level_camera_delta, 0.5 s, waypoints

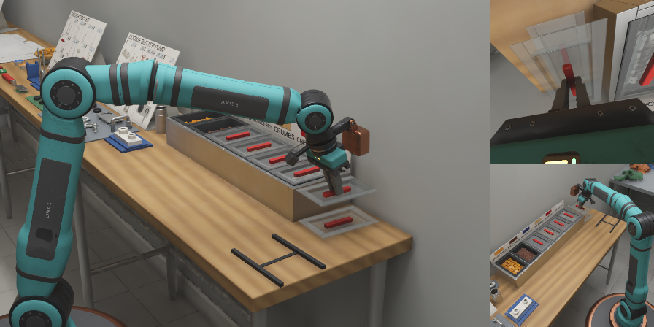R 221 680 1488, 29 94 16, -50 0 87, 13. Camera 782, 0 38 92, 100 1 0

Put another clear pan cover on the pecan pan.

R433424582501499500494
